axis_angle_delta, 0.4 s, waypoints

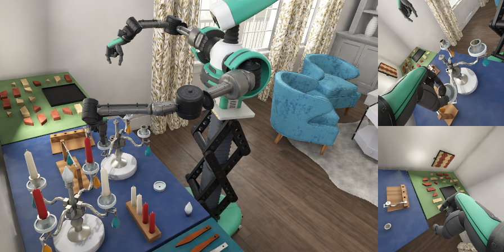R 498 -302 415, 2 5 -100, 83 -56 -1, 24, tips 15 20 124, 15 74 125, 6 44 74, -10 41 66, -22 40 59. L 580 172 264, -2 -4 -100, 11 99 -4, 16, tips 17 -25 124, 16 -67 125, 7 -45 62, -10 -42 56, -22 -42 51. Base. Camera 562 1089 891, -29 -80 -52, -95 29 9

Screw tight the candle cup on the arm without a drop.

right position: 0.0 0.1 0.0; gripper: 2.4; thumb: 0.0 0.0 0.0; index: 0.0 0.0 0.0; middle: 0.0 0.0 -0.1; little: 0.1 0.0 -0.1
left position: 0.0 0.1 0.0; rotation: 0.02 0.03 1.00 39.8; gripper: 1.8; thumb: 0.1 0.1 0.0; index: 0.0 -0.2 0.0; middle: 0.0 0.0 0.0; ring: 0.0 0.0 0.0; little: 0.1 0.1 0.1
base: 0.0 0.0 0.0
